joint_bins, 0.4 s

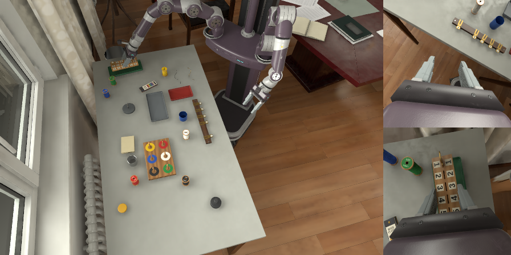R joints 46 57 10 78 87 6 85, 496 -612 72, 47 -34 -81, -59 -81 0, 49. L joints 31 -2 44 112 -96 -27 -130, 418 286 179, 54 -20 -82, -35 -94 0, 60. Torso joints 712. Base. Camera 1318 541 1373, -43 -31 -85, -58 81 0

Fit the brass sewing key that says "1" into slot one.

130 128 158 99 146 129 108 107 128 128 128 128 128 128 128 162 128 128 128 128
